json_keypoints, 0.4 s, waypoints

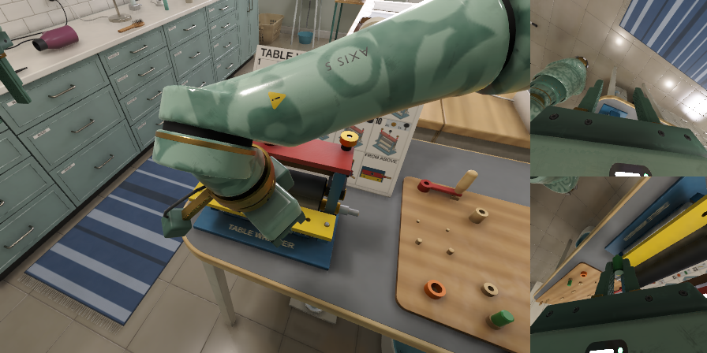R 395 17 183, 26 -27 -93, 70 71 -1, 16. L 496 463 286, 0 1 -100, 100 5 0, 54. Base. Head 7 45. Camera 179 9 499, 70 8 -71, 12 -99 0
{"right": {"points": [363.5, 49.7, 294.1, 381.8, 4.5, 183.0, 407.4, 30.2, 182.6]}, "left": {"points": [496.9, 462.1, 406.5, 533.1, 465.1, 286.3, 459.5, 461.4, 286.6]}, "base": [0.0, 0.0, 0.000], "head": [0.117, 0.791]}

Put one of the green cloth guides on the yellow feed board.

{"right": {"points": [360.3, 155.9, 308.5, 398.9, 131.3, 197.1, 405.7, 150.3, 197.1]}, "left": {"points": [496.9, 462.5, 406.4, 533.1, 465.3, 286.2, 459.4, 461.6, 286.5]}, "base": [0.0, -0.1, 0.000], "head": [0.118, 0.791]}
